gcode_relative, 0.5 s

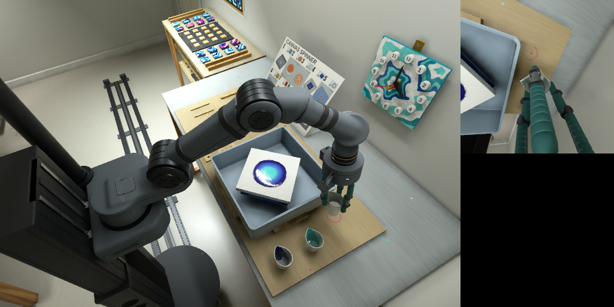R 643 -219 982, 3 -14 -99, 89 -45 9, 51. Base. Camera 233 -469 1737, 20 60 -77, 90 -42 -9

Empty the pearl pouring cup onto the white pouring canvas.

G91 G1 X-52.9 Y99.6 Z19.1 A-19.4 B-1.3 C6.0 S48.6
